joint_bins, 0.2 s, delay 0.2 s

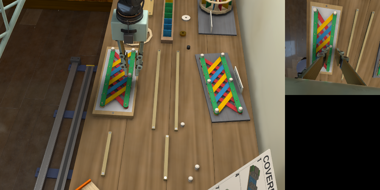R joints -60 43 101 0 36 -30, 423 686 87, 0 1 -100, 100 0 0, 27. Torso joints 154. Camera 554 -378 1079, -6 68 -73, 100 8 0

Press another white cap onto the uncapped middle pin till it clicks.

140 125 136 128 123 116 38 128
